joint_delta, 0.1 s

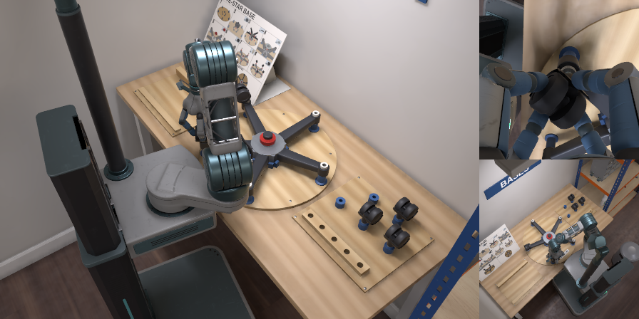R joints 38 -119 12 116 -2 56 107, 232 212 127, -4 -8 -100, 91 -41 0, 42, tips 0 -30 156, 33 0 157, 0 31 156, -29 0 156. Torso joints 586. Base. Camera -83 -820 1130, 27 63 -73, 91 -41 -1

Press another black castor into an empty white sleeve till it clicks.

R500501515508501476498485t500521490i465500482m501467482r529500485
